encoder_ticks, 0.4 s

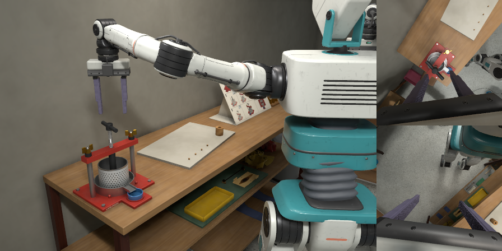R joints 122 50 -89 115 -60 104 -110, 350 -200 351, 0 0 -100, 0 100 0, 128. L joints 64 132 -62 80 -74 100 -37, 73 710 307, 0 0 -100, 15 -99 0, 68. Torso joints 390. Base. Camera -948 401 645, 93 5 -36, 6 -100 0
3435,2614,1039,3360,1368,3227,792,128,2774,3546,1339,2960,1204,3185,1626,68,390,0,0,2048

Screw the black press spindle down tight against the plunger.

3434,2615,1039,3361,1367,3226,792,128,2821,3671,1349,3214,1254,3183,1761,91,391,0,0,2048
